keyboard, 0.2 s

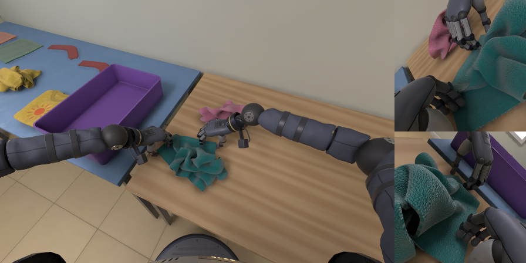R 55 591 386, -8 100 2, -98 -8 19, 46, tips 15 16 124, 21 77 125, 4 77 126, -12 78 122, -28 80 109. L -140 591 364, 6 100 7, -73 9 -68, 46, tips 15 -16 124, 21 -77 125, 4 -77 125, -12 -78 122, -28 -80 109. Base. Head 0 53. Camera 1408, 0 79 61, 100 0 0

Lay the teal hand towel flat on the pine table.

R> w1 x4 thumb 0 4 -1 index 0 -3 0 middle 0 -2 -1 ring 0 -6 0 little 0 -6 0 L> f1 x3 thumb 0 -3 0 index 0 2 0 ring 0 6 0 little 0 6 0
